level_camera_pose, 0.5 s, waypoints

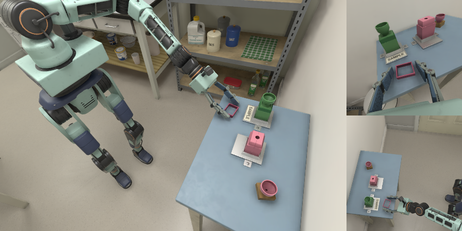R 163 571 480, 64 58 -51, -62 0 -79, 73. Base. Camera 594, -9 78 62, 99 12 0
R541643370564558449438500421073 B500500500

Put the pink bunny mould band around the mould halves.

R541643370564558449438500421041
